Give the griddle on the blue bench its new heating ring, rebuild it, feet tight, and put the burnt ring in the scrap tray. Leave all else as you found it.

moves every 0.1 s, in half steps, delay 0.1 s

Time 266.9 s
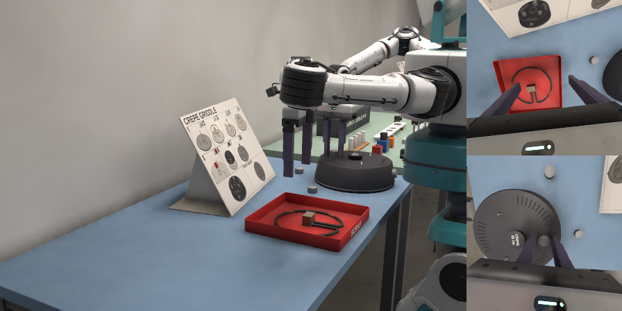C515 R584608659500600500415500553038e647515691 L543597575500600500545500589128e535532500

R501500502500382500500
R500500500500382500500
R500500500500380500500e501510504
R500500500500380500500
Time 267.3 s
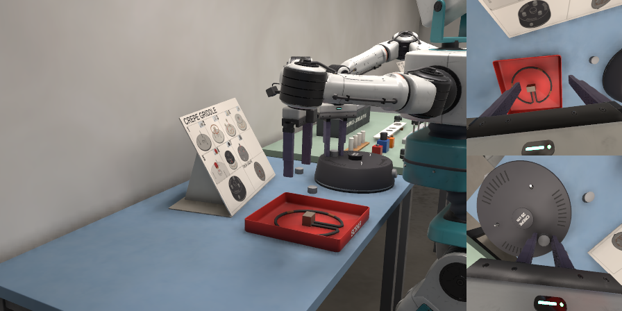C515 R584608659500600500405500469038e648519692 L543597575500600500545500589128e535532500

R500500500500380500500
R500500500500380500500
R500500500500382500500e503506503
R500502500500382500500
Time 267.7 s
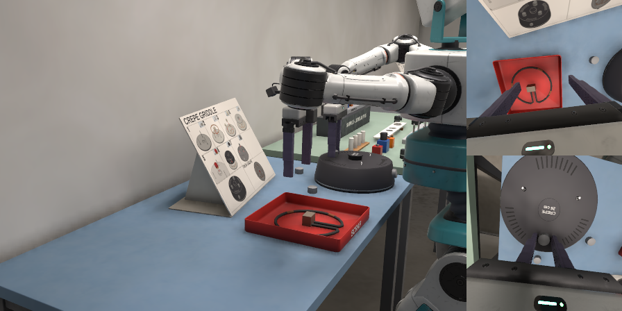C515 R584608659500600500465500406038e648522693 L543597575500600500545500589128e535532500

R500500500500380500500
R500500500500380500500
R500500500498380501500
R500500500500380500500e501506502
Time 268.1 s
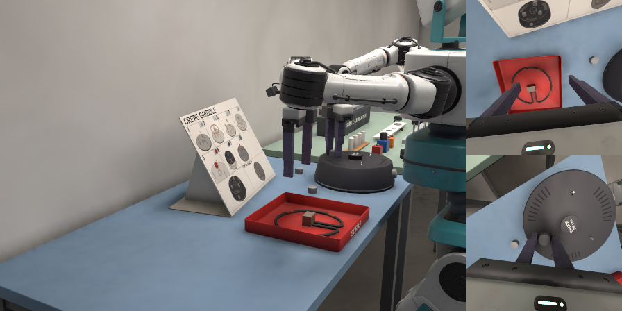C515 R584608659500600500552500414038e648524694 L543597575500600500545500589128e535532500

R500500500500382500500
R500500500500382500500
R500500500500380500500
R500500500500380500500e500502500
